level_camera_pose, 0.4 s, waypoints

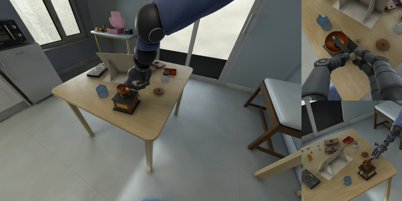R -80 366 522, -24 85 47, 92 4 39, 8, tips 0 -16 176, 15 15 178, -15 13 178. Base. Camera 554, 0 68 74, 100 0 0
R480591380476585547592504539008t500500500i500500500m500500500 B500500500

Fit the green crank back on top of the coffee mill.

R481593380471583548592509539011t500499500i500503500m500503500
